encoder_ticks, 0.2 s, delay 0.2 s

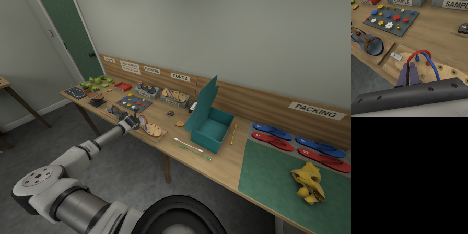R joints -80 87 106 98 132 39 127, 832 304 70, 71 15 -68, 22 -98 1, 5. Torso joints 665. Base. Camera 253 5 663, 74 5 -67, 6 -100 0
1134,3042,3250,3164,3549,2486,3488,5,665,0,0,2048

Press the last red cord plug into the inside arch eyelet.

1134,3041,3251,3164,3549,2486,3488,27,665,0,0,2048
